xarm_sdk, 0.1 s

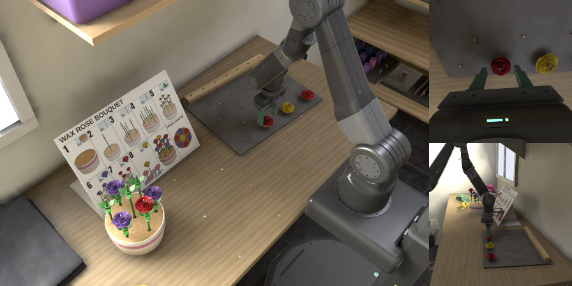R 490 -89 880, 0 0 -100, -8 -100 0, 60. Base. Camera -121 824 1988, 45 -47 -76, -72 -69 0
arm.set_servo_cartesian([490.3, -88.6, 880.0, 179.9, 0.0, -4.7])
arm.set_gripper_position(465)
base.move(0.0, 0.0, 0.0)

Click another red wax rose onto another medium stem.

arm.set_servo_cartesian([490.9, -88.5, 865.7, 180.0, -0.1, -4.6])
base.move(0.1, 0.0, 0.0)
